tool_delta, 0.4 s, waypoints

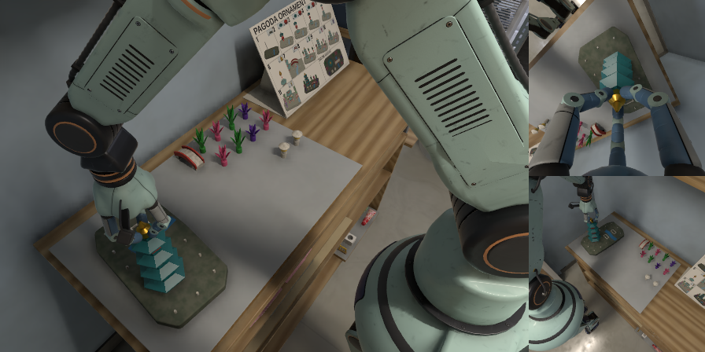R -213 532 343, 0 100 0, -97 0 24, 17, tips 0 -15 146, 14 6 146, -15 11 147. Base. Camera 1516, 0 75 66, 100 0 0

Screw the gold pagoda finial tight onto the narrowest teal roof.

R499500498500500504485t501520489i469499483m521472480 B500500500
